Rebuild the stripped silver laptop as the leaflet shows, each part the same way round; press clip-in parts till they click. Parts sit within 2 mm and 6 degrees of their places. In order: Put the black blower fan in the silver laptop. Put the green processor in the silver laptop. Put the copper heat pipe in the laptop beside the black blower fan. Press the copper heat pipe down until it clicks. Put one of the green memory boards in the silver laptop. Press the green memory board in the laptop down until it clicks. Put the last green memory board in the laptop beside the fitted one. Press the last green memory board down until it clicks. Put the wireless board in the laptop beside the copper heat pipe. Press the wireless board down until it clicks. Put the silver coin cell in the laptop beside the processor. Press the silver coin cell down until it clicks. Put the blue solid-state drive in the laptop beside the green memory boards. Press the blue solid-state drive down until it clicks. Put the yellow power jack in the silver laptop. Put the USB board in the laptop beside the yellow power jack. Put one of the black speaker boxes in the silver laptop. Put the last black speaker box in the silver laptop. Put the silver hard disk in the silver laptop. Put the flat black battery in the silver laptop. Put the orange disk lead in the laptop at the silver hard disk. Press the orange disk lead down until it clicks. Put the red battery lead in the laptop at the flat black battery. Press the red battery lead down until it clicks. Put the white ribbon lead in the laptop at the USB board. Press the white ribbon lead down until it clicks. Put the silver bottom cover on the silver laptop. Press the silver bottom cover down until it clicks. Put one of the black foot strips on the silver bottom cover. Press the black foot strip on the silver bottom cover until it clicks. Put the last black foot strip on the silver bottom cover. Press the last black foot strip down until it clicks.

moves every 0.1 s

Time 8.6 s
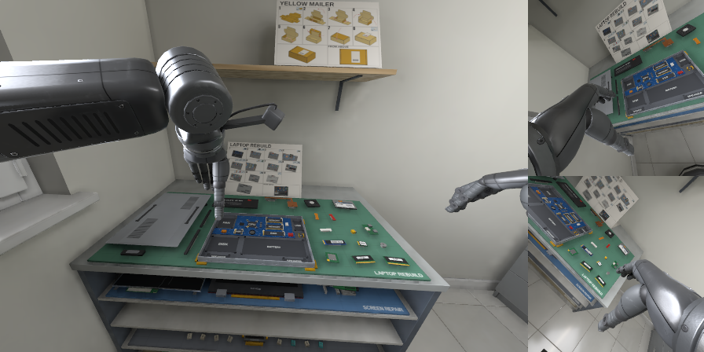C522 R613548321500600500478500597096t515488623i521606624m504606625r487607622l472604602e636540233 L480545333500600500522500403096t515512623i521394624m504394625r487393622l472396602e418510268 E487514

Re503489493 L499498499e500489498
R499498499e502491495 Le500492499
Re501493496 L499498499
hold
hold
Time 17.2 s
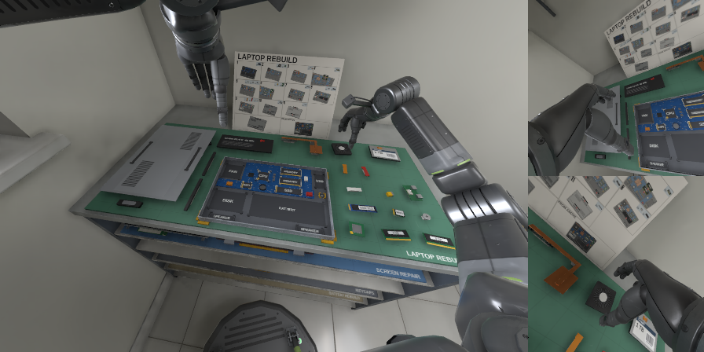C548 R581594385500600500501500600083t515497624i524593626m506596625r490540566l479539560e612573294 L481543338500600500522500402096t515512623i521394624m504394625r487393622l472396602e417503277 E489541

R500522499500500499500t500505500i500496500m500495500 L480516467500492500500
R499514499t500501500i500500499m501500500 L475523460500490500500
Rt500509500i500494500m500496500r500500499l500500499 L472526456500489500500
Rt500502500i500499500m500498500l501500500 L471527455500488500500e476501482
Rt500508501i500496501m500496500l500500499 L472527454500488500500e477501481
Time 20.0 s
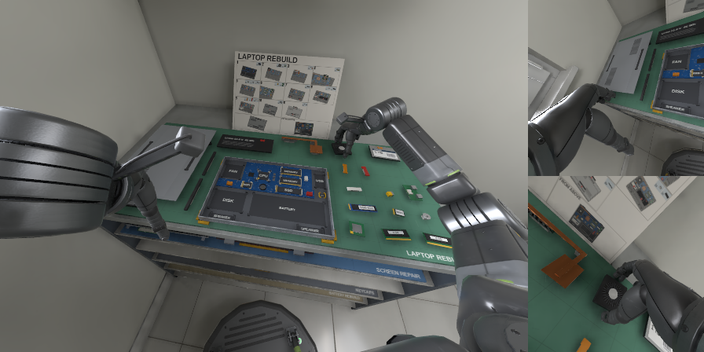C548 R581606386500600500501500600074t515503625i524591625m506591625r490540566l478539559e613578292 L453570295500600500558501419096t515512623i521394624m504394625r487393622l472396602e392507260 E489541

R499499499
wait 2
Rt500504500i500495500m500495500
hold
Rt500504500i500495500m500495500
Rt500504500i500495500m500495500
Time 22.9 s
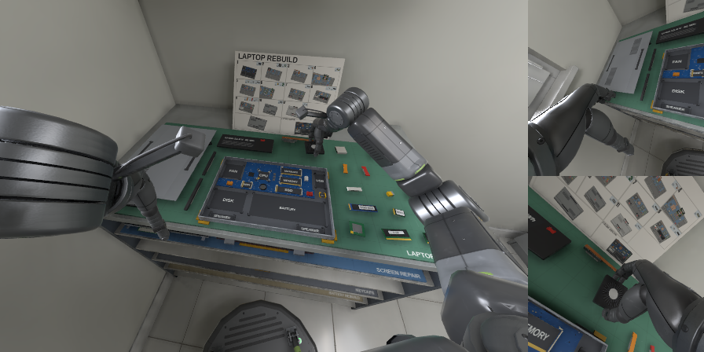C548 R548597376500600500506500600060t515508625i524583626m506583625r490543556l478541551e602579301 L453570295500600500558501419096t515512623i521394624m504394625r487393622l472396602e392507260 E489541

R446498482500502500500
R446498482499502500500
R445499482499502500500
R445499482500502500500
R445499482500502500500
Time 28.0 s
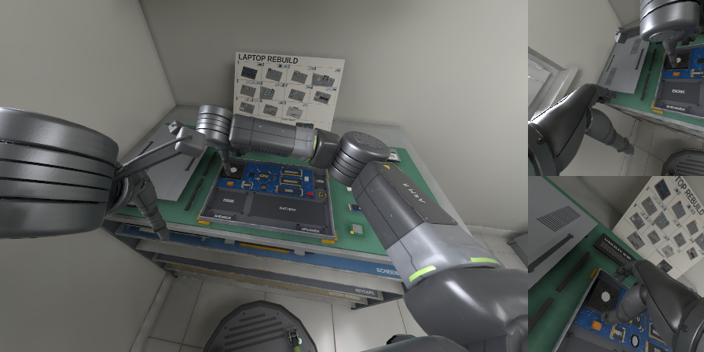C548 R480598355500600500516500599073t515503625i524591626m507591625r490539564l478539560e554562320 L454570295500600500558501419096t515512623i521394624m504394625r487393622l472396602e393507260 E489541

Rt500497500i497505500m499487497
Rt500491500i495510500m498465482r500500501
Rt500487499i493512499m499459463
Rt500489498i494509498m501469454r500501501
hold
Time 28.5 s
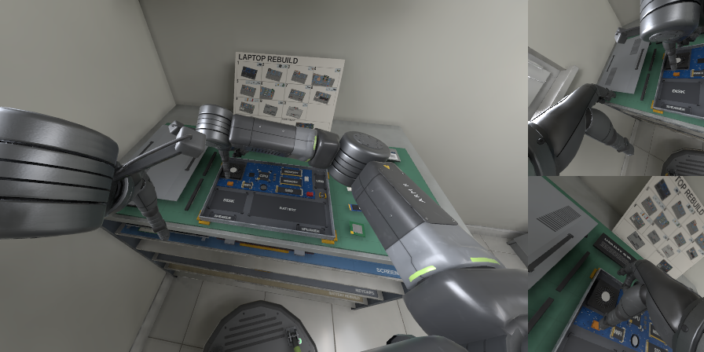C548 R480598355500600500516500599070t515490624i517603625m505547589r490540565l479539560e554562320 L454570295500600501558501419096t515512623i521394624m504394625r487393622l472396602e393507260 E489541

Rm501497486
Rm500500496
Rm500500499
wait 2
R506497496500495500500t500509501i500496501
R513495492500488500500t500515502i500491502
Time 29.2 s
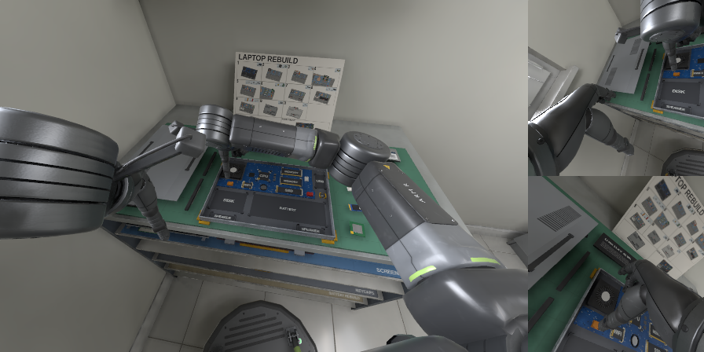C548 R480597355500600500515500599069t515490623i515604624m506544574r490540566l479539560e555562320 L454570295500600500558501419096t515512623i521394624m504394625r487393622l472396602e393507260 E489541

R524495486500478500500t501515499i500489501
R533497481500469500500t500512493i500487496
R540498477499462500500t500512485i500489492e571501489
R543498475499458500500t501510485i500488486e576501481
R544499474499457501500t500505491i501489486e575500473
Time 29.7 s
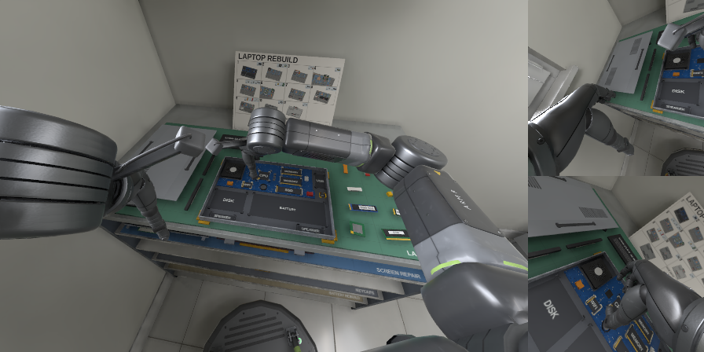C548 R496596346501600500462500593036t516513612i515583617m506544574r490540566l479539560e583562316 L454570294500600500558500419096t515512623i521394624m504394625r487393622l472396602e392507260 E489541

R544499474499456501500t500504495i500496493
R544499474500457500500t500503498i500497496
R544499474500456500500t500506499i500496499m500500499r500500499l500500499
R543499474499456500500t500501499i500499498m500500499r500500501l501500500
R543499474499456501500t501505499i501496498r499500500l500500499
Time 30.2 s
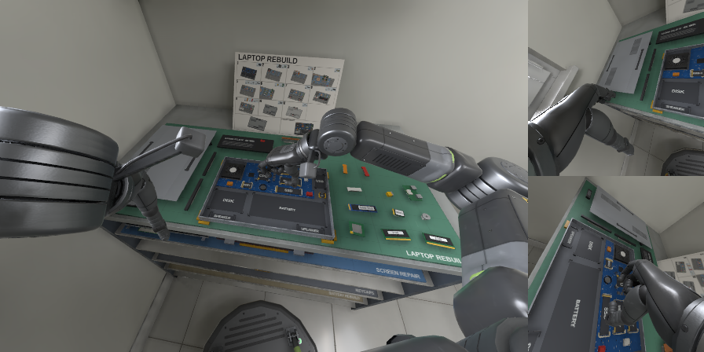C548 R515597334501600501413500549026t516519607i516575608m506544574r490540565l478539559e612562299 L453570295500600500558501419096t515512623i521394624m504394625r487393622l472396602e392507260 E489541

R544499474499456501500t500498500i500501500m500500501r500500501l501500500
R544499475499457500500i500501500m500500501
R543498475499456500500t500497500
R543499474499456500500
R543499474499456500500
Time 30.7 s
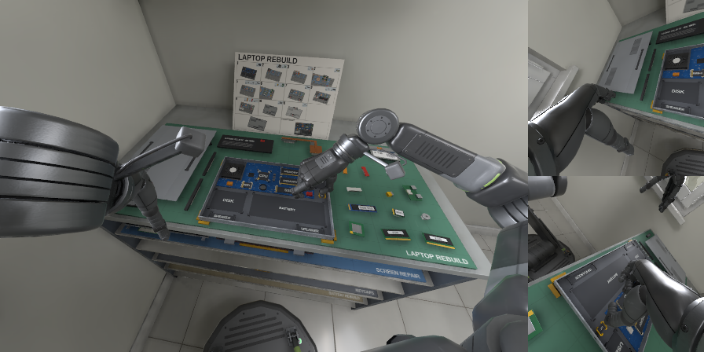C548 R539597320500600501405500469028t516518607i516576607m506544575r490540566l479539559e622561287 L453570295500600500558501419096t515512623i521394624m504394625r487393622l472396602e392507260 E489541

R543499474499456499500
R544499474499455499500
R543500474499456499500e505494494
R541504476499458499500e506496492
R537509478499463499500e505499492
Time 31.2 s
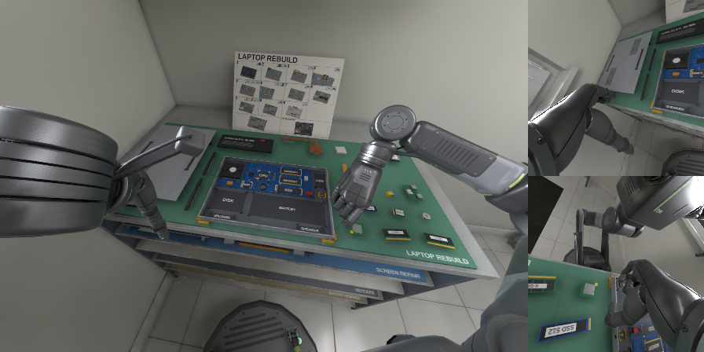C548 R560597307499600501451501413028t516517606i516576607m506544575r490540566l479539559e626559282 L453570295500600500558501419096t515512623i521394624m504394625r487393622l472396602e392507260 E489541

R524515485499475499500e503503494
R513519492499486499500e501505497
R504512498e499503500
R501505499e500501500
Re500500500
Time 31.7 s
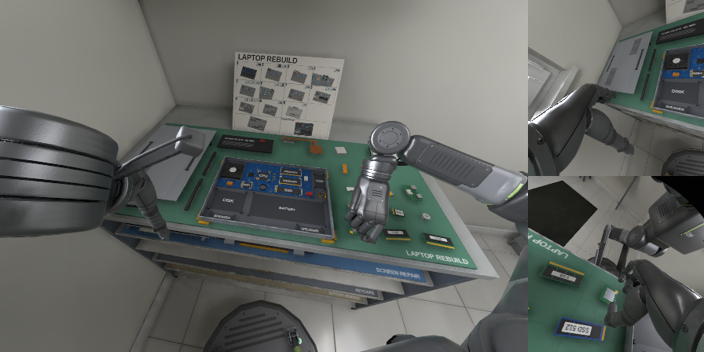C548 R567604303500600500473500404028t516517606i516576607m506544575r490540566l479539559e627560279 L453570295500600501558501419096t515512623i521394624m504394625r487393622l472396602e392507260 E489541

hold
hold
R498506500500499500500
R497513500500497500500
R497517500
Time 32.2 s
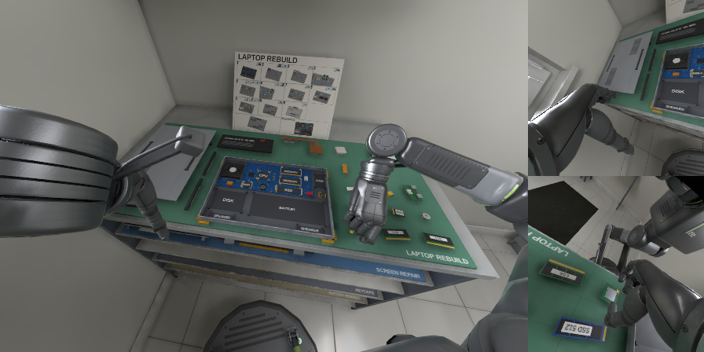C548 R567606303500600500475500403028t516517606i516576607m506544575r490540566l479539559e627561280 L453570295500600501558501419096t515512623i521394624m504394625r487393622l472396602e392507260 E489541

R499514500
R500508499
hold
R499499499
hold
hold
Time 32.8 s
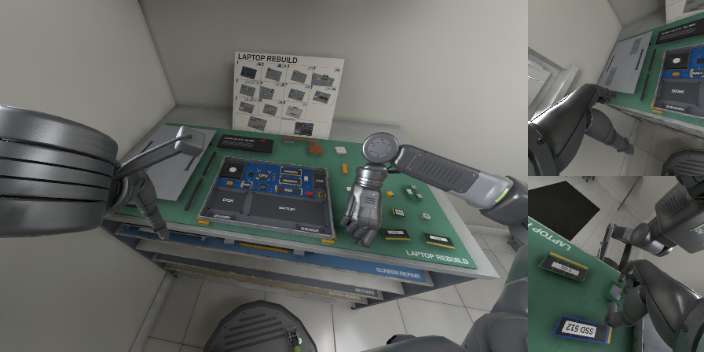C548 R566610303500600500475500403028t516517606i516576607m506544575r490540566l479539559e627563280 L453570295500600500558501419096t515512623i521394624m504394625r487393622l472396602e392507260 E489541

hold
hold
R498499500
R497499500
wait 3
Rt500503500i500497500
Rt500505500i500495500
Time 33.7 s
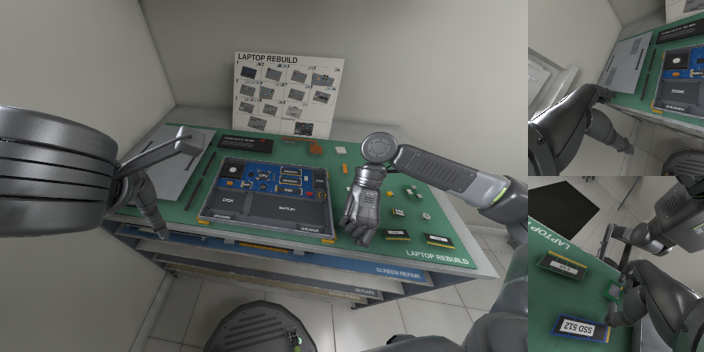C548 R566610304500600500475500403028t516517606i516576607m506544575r490540566l479539559e626563280 L453570295500600500558501419096t515512623i521394624m504394625r487393622l472396602e392507260 E489541

hold
Ri501495500
Rt501502500i501495500
Ri501495500
Rt500499500i500499500m500500499r500500499
Rt500502499i500498499m500500497r500500497l500500498
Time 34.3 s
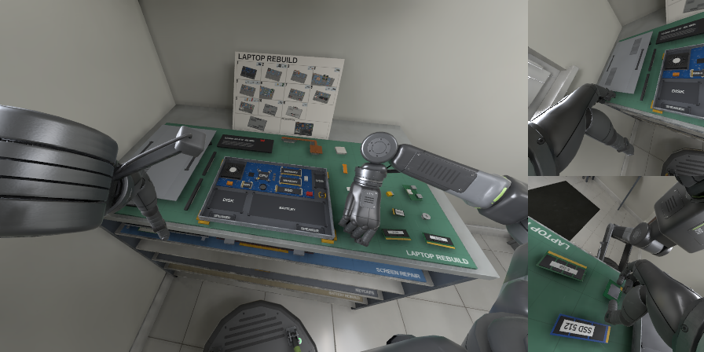C548 R566610303500600500475500403020t517521607i517569608m506544574r490540566l479539559e626563281 L453570295500600501558501419096t515512623i521394624m504394625r487393622l472396602e392507260 E489541

hold
Rt500505499i501495499m500500497r500500497l500500497
Rt500504499m500500497r500500497
Rm500500497l500500498
Rm500500497r500500497l500500498
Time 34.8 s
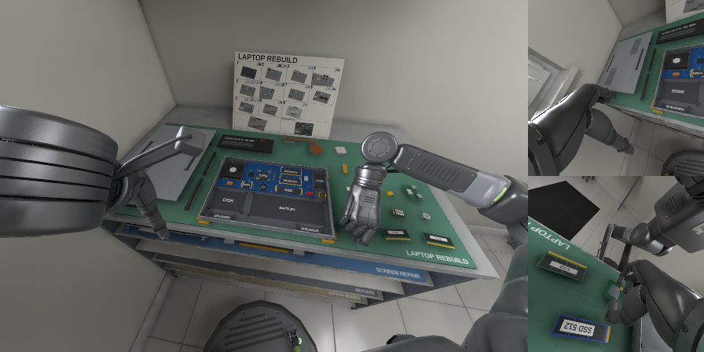C548 R566610304500600500475500403020t517522607i517569608m506544569r490540562l479539556e626563281 L453570295500600501558501419096t515512623i521394624m504394625r487393622l472396602e392507260 E489541

hold
R499496499m500500497r500501497l500501498
R499488499
R492481505
R481477513500499499500m500501498r499501499l500501499
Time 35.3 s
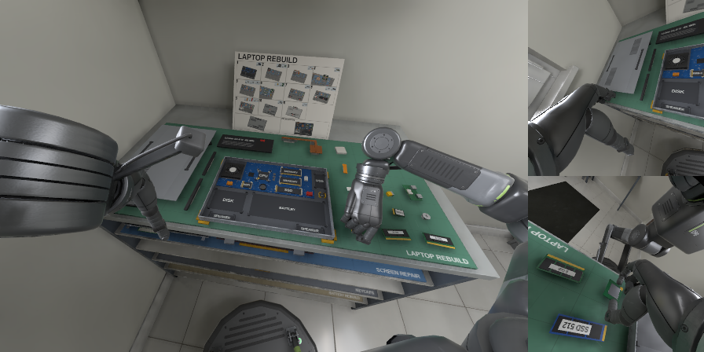C548 R565606304500600500475500403019t517522607i517570608m506544566r491541558l479540553e626562282 L453570295500600501558501419096t515512623i521394624m504394625r487393622l472396602e392507260 E489541

R468481522
R458488529500498500500e464505542
R452494533500498500500e459498544
R450497534500498500500e456490542
R451498534e454487539
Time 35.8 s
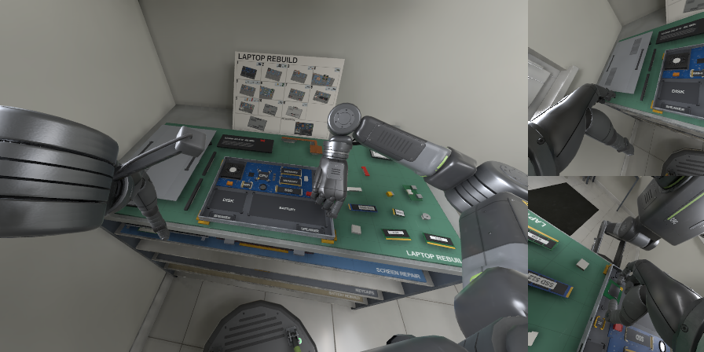C548 R546601318500600499478499402020t517522607i517570608m506545564r490542558l478541553e608563301 L453570295500600500558501419096t515512623i521394624m504394625r487393622l472396602e392507260 E489541

R451498534501498500500e453484534
R452498534e449487531
R452497534501498501500e447490526
R452499533501498501500e444488523
R452499533e440487519
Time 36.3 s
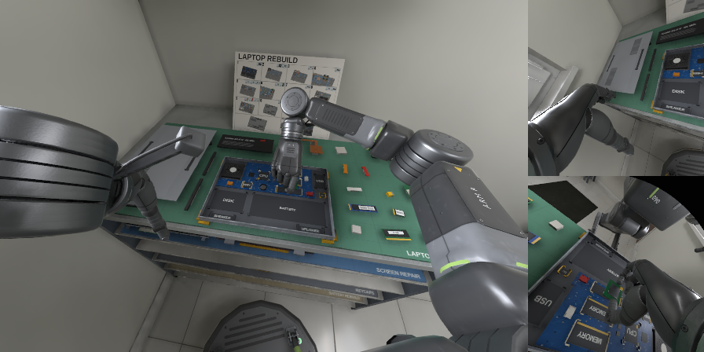C548 R522601336500600499481499402020t517522607i517570608m506545564r490542558l478541553e583556316 L453570295500600501558501419096t515512623i521394624m504394625r487393622l472396602e392507260 E489541

R454501532501498500500e439492513
R459505529e439498509
R469511522
R483515513
R494514505501499501500
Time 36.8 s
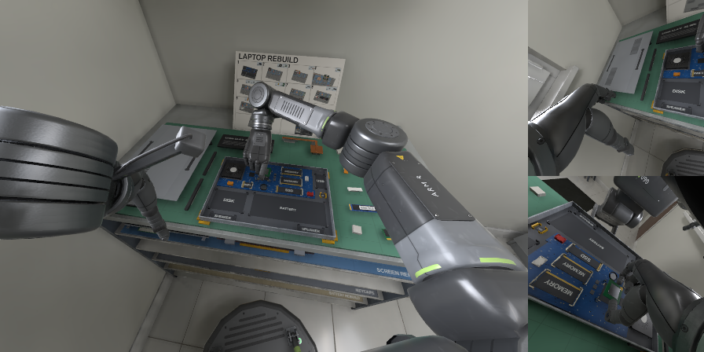C548 R504604349501600499483499401020t517522607i517570608m506545564r490542558l478541553e557555320 L454570294500600500558501419096t515512623i521394624m504394625r487393622l472396602e393507260 E489541

R499508501
hold
R501499499
hold
hold
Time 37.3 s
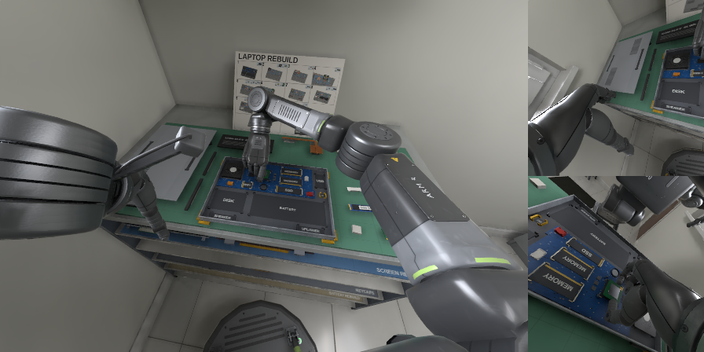C548 R503607349500600500484500401020t517522607i517570608m506545564r490542558l478541553e556556320 L454570294500600501558501419096t515512623i521394624m504394625r487393622l472396602e393507260 E489541

R502500498501499500500
R504502498501498500500
R504503498
R502504499
R500503499
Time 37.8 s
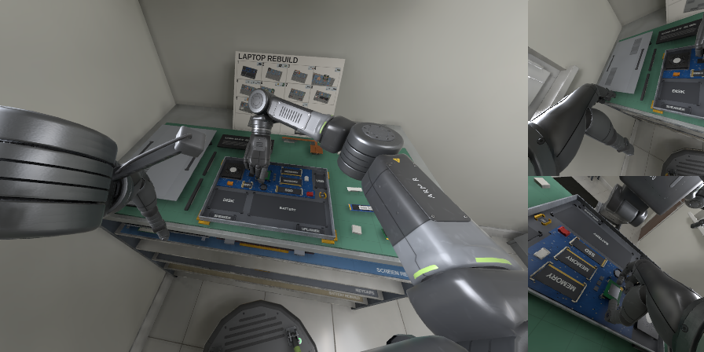C548 R504608349500600501486501401020t517522607i517570608m506545564r490542558l478541553e557557320 L454570294500600500558501419096t515512623i521394624m504394625r487393622l472396602e392507260 E489541

R500503499
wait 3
R501501499t499501499i500497499
Rt500500499i500499500
Rt500499500i500501500
R501499499t500498500i500502500
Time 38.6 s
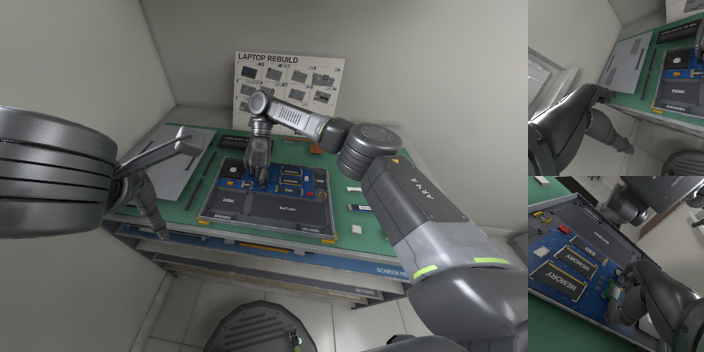C548 R504609349500600500486500401021t517522607i517570608m506545564r490542558l478541553e557557320 L454570294500600500558501419096t515512623i521394624m504394625r487393622l472396602e392507260 E489541

R501495499t500497500i500503500
R501490499t500497500i500504500
R500485499t499497500i499505500m500499504r500499502l500500502
R500483499m500500506r500498503
R500484499m500500506r500499506l501498504
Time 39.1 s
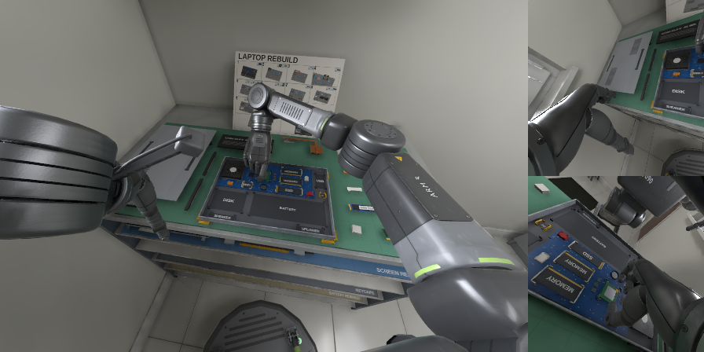C548 R504604349500600500486501401027t516518607i517575608m506544568r490540559l478541554e558555320 L454570294500600500558501419096t515512623i521394624m504394625r487393622l472396602e392507260 E489541

R500488499m500500506l500499503
R501493499m500499504
Rm500499503r500500502l500500502
Rr500500502
hold
Rl501500501
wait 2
R501499499l500499501
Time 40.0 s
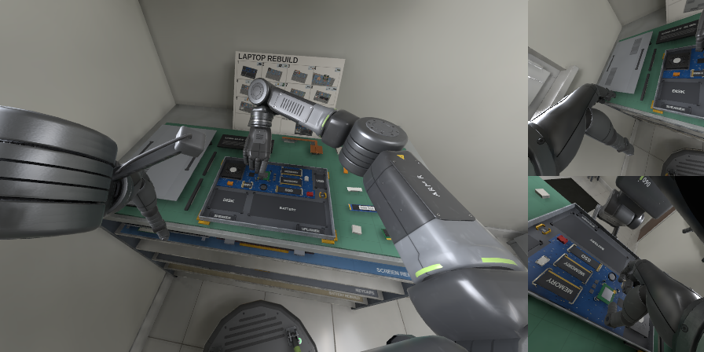C548 R504601349500600500486500401028t516517607i516576608m506543574r490540566l479540559e558554321 L454570294500600500558501419096t515512623i521394624m504394625r487393622l472396602e392507260 E489541

R502499498
hold
R501499499
hold
hold
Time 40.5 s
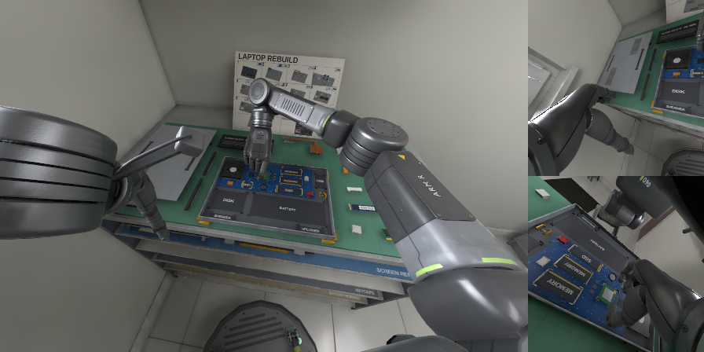C548 R505601349500600500486500401028t516517607i516576608m506543574r490540566l478539560e558554321 L454570294500600500558501419096t515512623i521394624m504394625r487393622l472396602e392507260 E489541

R503493501500502500500t499497501i499503501
R507488504500506500500
R518487512500515500500t500498501e516492500
R528490520500524500500t500499501e526494498
R538494527500532500500e533497497
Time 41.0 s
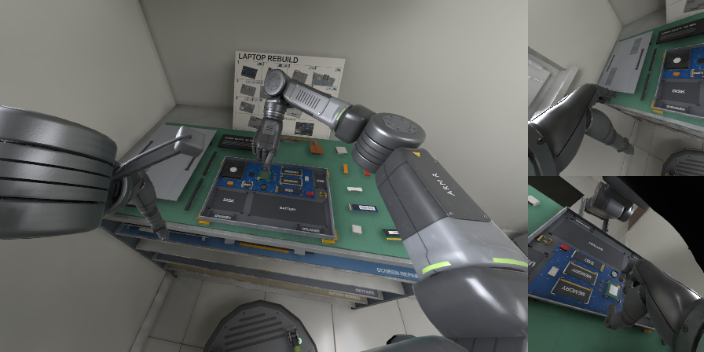C548 R511597353500600500468501405032t515514608i516579609m506543574r490540566l478539560e564552320 L454570294500600500558501419096t515512623i521394624m504394625r487393622l472396602e393507260 E489541

R543497531500537501500e537500495
R545499532500539501500
R545499533500539500500
R545499533500539500500
R545499533500539500500
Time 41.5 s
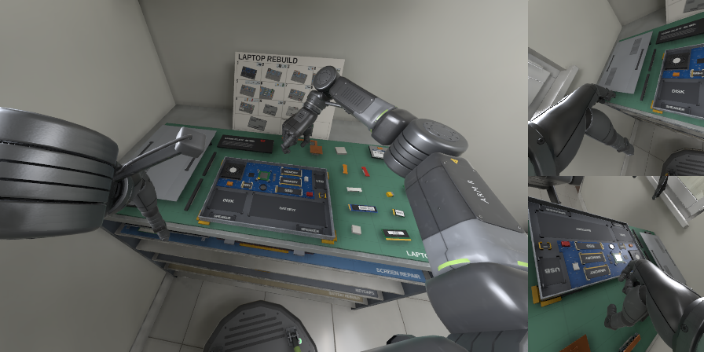C548 R535597371500600499413500451032t515514608i516579609m506543574r490540566l478539560e581553317 L453570295500600500558501419096t515512623i521394624m504394625r487393622l472396602e392507260 E489541

R545499533500539500500
R543500532500538500500e523497491
R540503529501535500500
R535506525501531499500
R523511517501521499500
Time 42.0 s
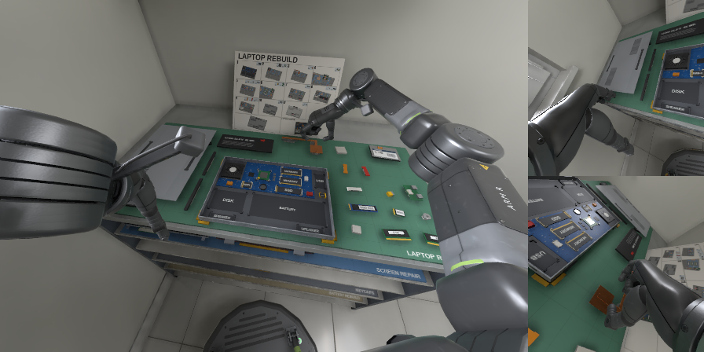C548 R555599386500600499400500509032t515514608i516579609m506543574r490540566l478539560e592552313 L453570294500600500558501419096t515512623i521394624m504394625r487393622l472396602e392507260 E489541

R512514509501511500500
R503509503501504500500
R501503500
hold
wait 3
R498498498
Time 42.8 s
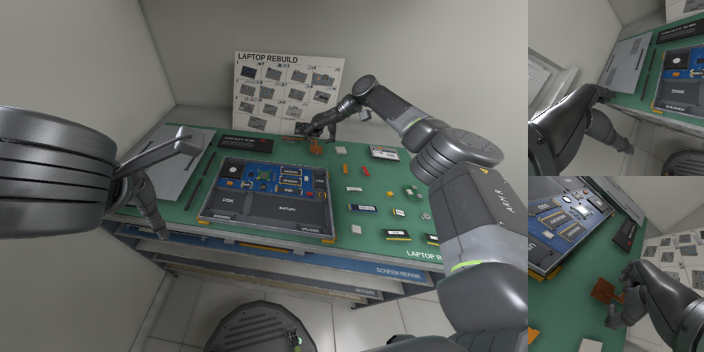C548 R557602388500600500401500515032t515514608i516579609m506543574r490540566l478539560e593554312 L453570294500600500558501419096t515512623i521394624m504394625r487393622l472396602e392507260 E489541

hold
hold
hold
R499506500
R499512500
R499515500
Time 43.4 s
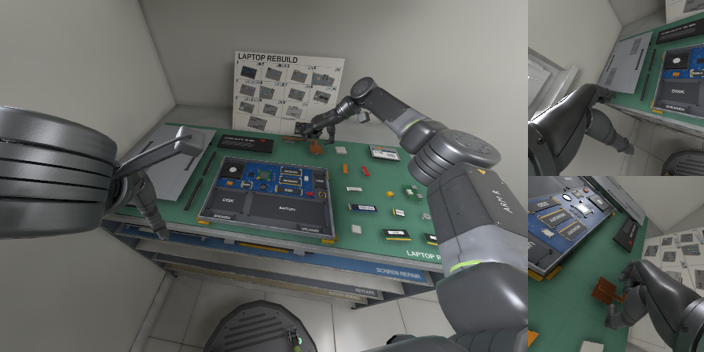C548 R556605388500600500401500515032t515514608i516579609m506543574r490540566l478539560e593556312 L453570294500600500558501419096t515512623i521394624m504394625r487393622l472396602e392507260 E489541

R499512499500501500500
R499507499
hold
hold
hold
Rt501505498i501495499
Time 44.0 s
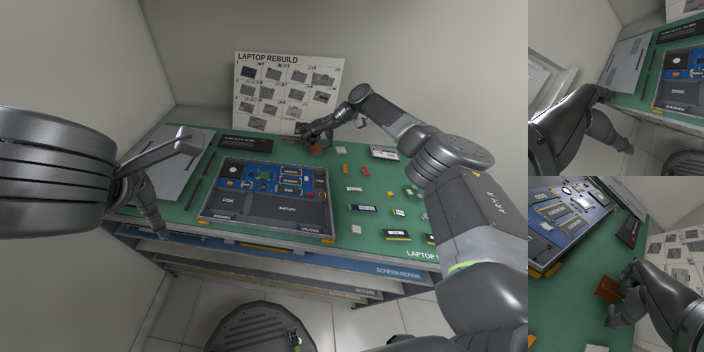C548 R556608388500600500401500515032t515514608i516579609m506543574r490540566l478539560e592557312 L453570294500600500558501419096t515512623i521394624m504394625r487393622l472396602e392507260 E489541

hold
hold
Rt500504499i500495499
Rt500501499i500498499
Rt500503499i501496498m500500498r500500498l501501498
Rt500504499m500500497r500500497
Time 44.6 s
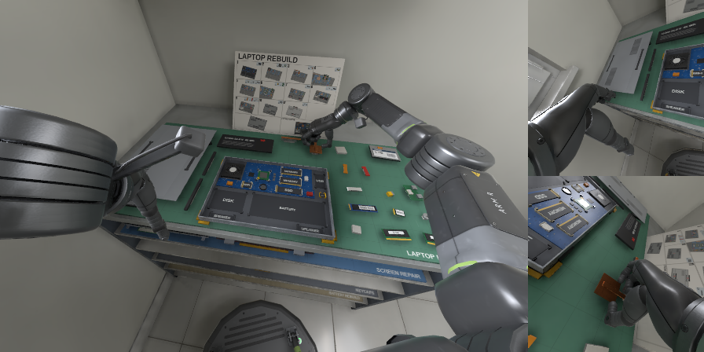C548 R556608388500600500401500515025t516518606i516574608m506543574r490540565l479539559e592557312 L453570294500600500558501419096t515512623i521394624m504394625r487393622l472396602e392507260 E489541

Ri501495499m500500497l501500497
Rt500505499m500500497r500500497l501500497
Rm500500497r500500497
Rm500500497r500500497l500500498
R500498499m500500497r500500497l500500498
